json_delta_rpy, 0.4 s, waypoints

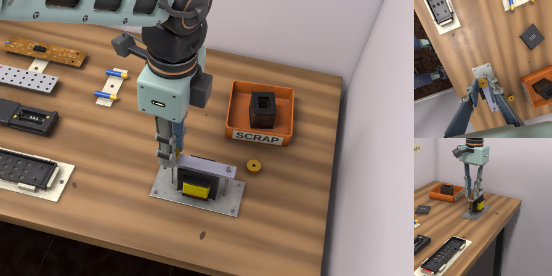R 528 -83 102, -1 0 -100, 100 9 -1, 23. Camera 117 -292 727, 57 21 -79, 41 -91 6

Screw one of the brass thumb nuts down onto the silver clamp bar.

{"arm": {"position": {"x": -0.3, "y": -3.1, "z": 0.0}, "rotation": {"roll": -0.6, "pitch": -0.4, "yaw": -52.1}, "grip": 0.13}}
